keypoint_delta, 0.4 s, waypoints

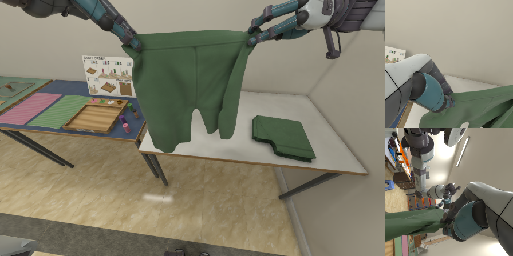R 174 102 426, -85 42 32, -52 -52 -68, 0, tips 21 46 154, 35 61 155, 5 61 153. L -145 99 373, 69 71 13, 19 0 -98, 0, tips 20 -46 154, 26 -65 155, 7 -61 155. Base. Camera 661, 0 76 65, 100 0 0

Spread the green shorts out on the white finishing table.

R504505469502502503498497497t504529489i493481492m501494497 L494508494509493492511493492t504469488i503520492m500509495 B500500500
